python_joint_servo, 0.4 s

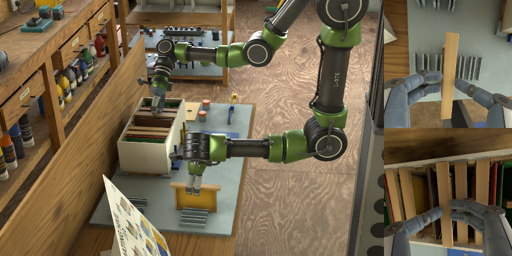R joints 9 27 63 50 -90 76, 658 -202 143, 18 16 -97, 3 -99 -16, 10, tips 0 -17 128, 12 11 131, -12 11 131. L joints 9 -6 99 49 -94 80, 452 172 103, 14 -15 -98, -3 -99 15, 20, tips 0 19 130, 12 -17 130, -12 -18 130. Torso joints 825. Base. Camera 196 1521 1089, 16 -85 -49, -99 -16 -4
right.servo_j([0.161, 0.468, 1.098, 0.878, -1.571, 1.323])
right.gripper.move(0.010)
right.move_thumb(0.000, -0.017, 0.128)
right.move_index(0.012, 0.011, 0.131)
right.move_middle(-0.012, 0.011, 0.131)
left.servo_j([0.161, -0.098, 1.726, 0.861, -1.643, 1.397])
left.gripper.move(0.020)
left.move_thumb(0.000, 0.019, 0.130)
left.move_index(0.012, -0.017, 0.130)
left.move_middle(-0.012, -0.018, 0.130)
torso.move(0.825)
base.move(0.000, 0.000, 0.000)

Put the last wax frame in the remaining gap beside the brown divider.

right.servo_j([0.160, 0.470, 1.094, 0.878, -1.569, 1.322])
right.gripper.move(0.000)
right.move_thumb(0.000, -0.009, 0.124)
right.move_index(0.012, 0.006, 0.128)
right.move_middle(-0.012, 0.005, 0.127)
left.servo_j([0.163, -0.096, 1.725, 0.861, -1.644, 1.396])
left.move_thumb(0.000, 0.020, 0.130)
